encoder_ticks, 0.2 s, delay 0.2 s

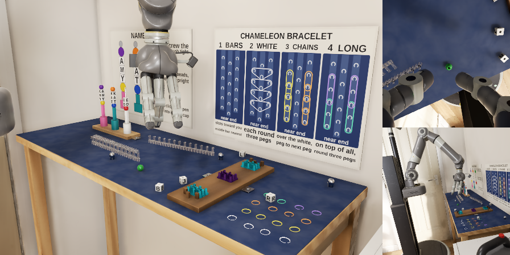R joints -4 23 -26 121 2 50 85, 474 -141 136, -5 2 -100, -64 -77 2, 28, tips 0 -29 175, 30 124 157, 0 22 178, -30 124 158. Torso joints 762. Base. Camera -156 -706 336, 78 57 -26, 59 -81 0
1998,2308,1747,3419,2068,2613,3018,28,0,-29,175,30,124,157,0,22,178,-30,124,158,762,0,0,2048

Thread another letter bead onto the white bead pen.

2021,2370,1646,3432,2218,2565,3291,21,0,-25,174,30,123,158,0,16,176,-30,124,157,762,0,0,2048
